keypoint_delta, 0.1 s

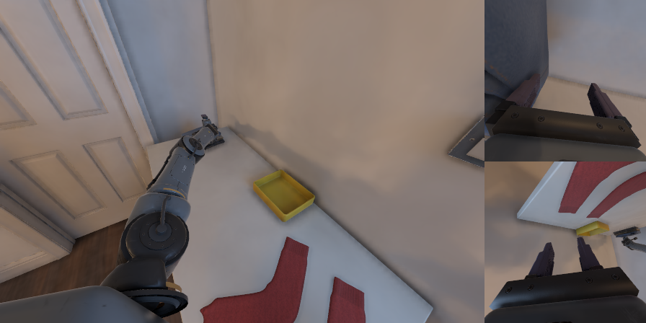R 312 426 -36, 10 57 81, -99 0 13, 46. L -251 463 1008, -36 12 92, -5 -99 11, 93. Base. Head 80 38. Camera 598, 0 62 79, 100 0 0

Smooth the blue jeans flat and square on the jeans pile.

R500500500 L500498500500496500500504500 B500500500
